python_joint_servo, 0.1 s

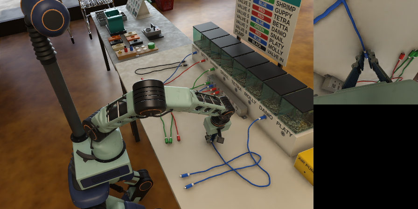R joints 59 46 54 106 -22 48 -85, 489 -62 23, 2 34 -94, -100 7 0, 13. Torso joints 271. Base. Camera 75 -794 929, 18 75 -63, 94 -32 -10
arm.servo_j([1.026, 0.810, 0.937, 1.854, -0.384, 0.841, -1.482])
arm.gripper.move(0.013)
torso.move(0.271)
base.move(0.000, 0.000, 0.000)

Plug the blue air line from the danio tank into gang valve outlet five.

arm.servo_j([1.035, 0.794, 0.951, 1.852, -0.372, 0.859, -1.483])
arm.gripper.move(0.000)
